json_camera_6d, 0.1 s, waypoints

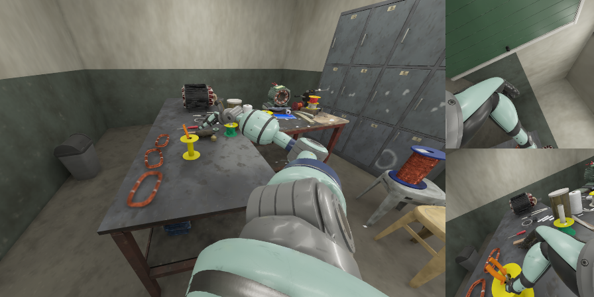R -106 -130 791, -83 42 37, 12 -51 85, 51, tips 15 1 124, 15 92 125, 6 44 74, -10 40 66. L -411 154 136, 7 -65 76, 99 -3 -13, 96, tips 15 12 123, 21 -106 124, 4 -106 125, -13 -107 122. Camera 501, 1 -86 -51
{"right": {"position": [-0.106, -0.130, 0.791], "rotation": [-0.548, -0.749, -0.372, 0.120, -0.511, 0.851], "gripper": 0.051, "thumb": [0.015, 0.001, 0.124], "index": [0.015, 0.092, 0.125], "middle": [0.006, 0.044, 0.074], "ring": [-0.010, 0.040, 0.066]}, "left": {"position": [-0.411, 0.154, 0.136], "rotation": [-0.107, -0.761, -0.640, 0.991, -0.033, -0.126], "gripper": 0.096, "thumb": [0.015, 0.012, 0.123], "index": [0.021, -0.106, 0.124], "middle": [0.004, -0.106, 0.125], "ring": [-0.013, -0.107, 0.122]}}

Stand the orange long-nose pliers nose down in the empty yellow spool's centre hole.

{"right": {"position": [-0.107, -0.129, 0.789], "rotation": [-0.555, -0.745, -0.370, 0.124, -0.514, 0.849], "gripper": 0.050, "thumb": [0.015, 0.002, 0.124], "index": [0.015, 0.092, 0.125], "middle": [0.006, 0.044, 0.074], "ring": [-0.010, 0.040, 0.066]}, "left": {"position": [-0.411, 0.154, 0.137], "rotation": [-0.106, -0.761, -0.640, 0.992, -0.032, -0.126], "gripper": 0.096, "thumb": [0.015, 0.012, 0.123], "index": [0.021, -0.106, 0.124], "middle": [0.004, -0.106, 0.125], "ring": [-0.013, -0.107, 0.122]}}
